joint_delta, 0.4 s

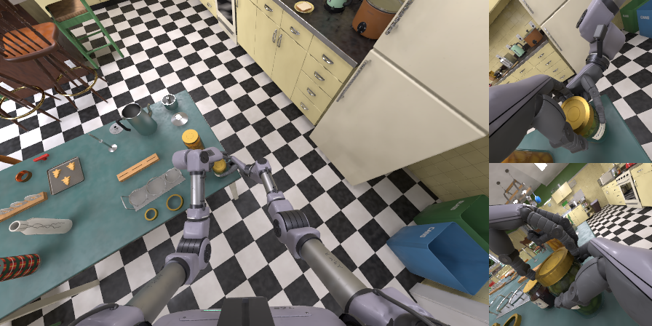R joints 26 -13 39 79 -52 -31, 510 114 79, -22 93 -30, 97 23 0, 69, tips 15 6 126, 24 90 127, 5 90 125, -12 43 56, -28 40 51. L joints 13 -10 92 19 -82 -51, 510 121 127, 0 0 -100, -61 79 0, 81, tips 15 1 124, 25 -94 126, 5 -95 125, -11 -40 66, -27 -38 59. Torso joints 661. Base. Camera 216 -2 888, 37 -1 -93, -3 -100 0

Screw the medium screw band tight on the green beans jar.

R501500499500500501485t502541493i501487501m499475496r500500500l500499501 L501500498500499497490t500494500i500504500m500505500r500500500l500500500 B500500500
